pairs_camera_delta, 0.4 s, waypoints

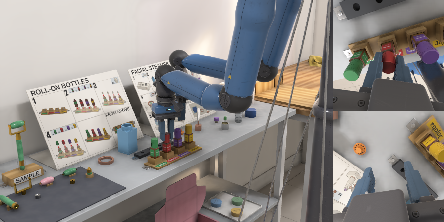R 52 16 1795, 1 95 31, 23 30 -93, 52. L 0 90 1634, 1 95 31, 94 -12 32, 23. Base. Camera 681, -1 -95 -31

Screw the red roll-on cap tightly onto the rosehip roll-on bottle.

R: position x=+0 y=+0 z=+0 | L: position x=+0 y=+1 z=+1 rotation rx=+0.7 ry=+49.6 rz=+16.1 grip=-23 | base forward=+0 left=+0 turn_left=+0.0
